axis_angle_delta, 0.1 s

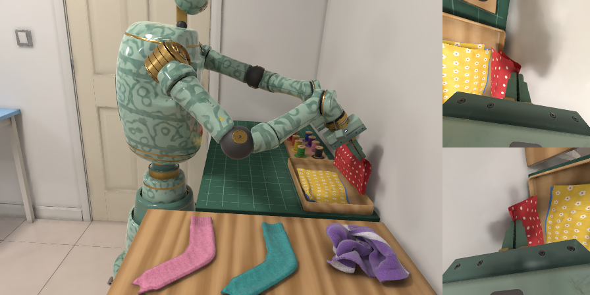R 672 -258 163, 65 0 -76, -76 -1 -65, 2. L 670 -72 160, 64 0 -77, 77 0 64, 2. Base. Camera 270 -1186 521, -3 93 -36, 100 5 4

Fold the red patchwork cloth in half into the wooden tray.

right position: -0.5 -0.1 -1.1; gripper: 0.0
left position: -0.5 0.0 -1.2; gripper: 0.4
base: 0.0 0.0 0.0
